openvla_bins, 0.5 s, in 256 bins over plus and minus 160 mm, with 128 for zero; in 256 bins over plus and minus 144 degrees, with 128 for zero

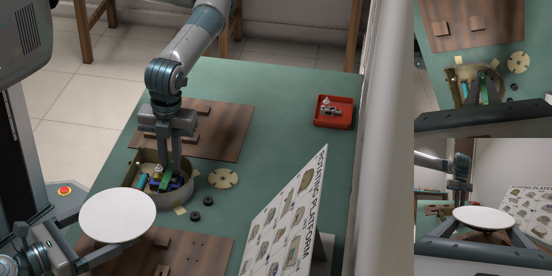R -183 170 1384, 82 -37 43, 57 51 -65, 114. L -86 70 1597, 2 78 62, 97 12 -19, 17. Base. Camera 1093, -2 -78 -63

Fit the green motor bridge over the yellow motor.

128 128 128 128 128 128 222 128 128 128 128 128 128 57 128 128 128
